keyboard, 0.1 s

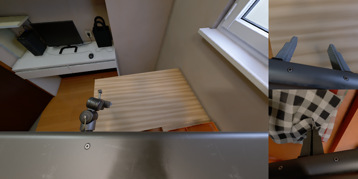R 541 792 -12, 0 100 0, -79 0 -61, 2. L -234 698 300, 3 91 42, 98 5 -17, 70. Base. Head 0 58. Camera 844, 0 85 53, 100 0 0

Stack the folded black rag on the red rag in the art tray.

R> r3 z2
